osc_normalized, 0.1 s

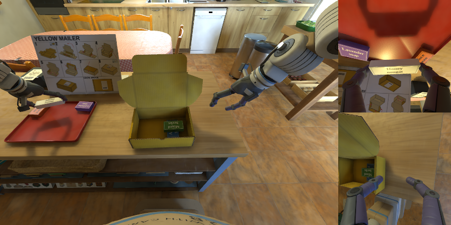R 437 -194 145, 24 34 -91, 4 -94 -34, 53, tips 0 -35 146, 0 34 147. L 523 546 82, 41 15 -90, -34 94 0, 105, tips 0 61 146, 0 -60 147. Base. Head 0 48. Camera 104 1 482, 67 0 -75, 0 -100 0

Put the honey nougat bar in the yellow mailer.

[0.000, 0.000, 0.000, 0.000, 0.000, 0.000, 0.16, 0.000, 0.000, 0.000, 0.000, 0.000, 0.000, -0.070, -0.165, 0.026, 0.000, 0.014, -0.125, -0.42, 0.000, 0.000, 0.000, 0.000, 0.000, 0.000, 0.000, 0.000, 0.000, 0.000, 0.000]
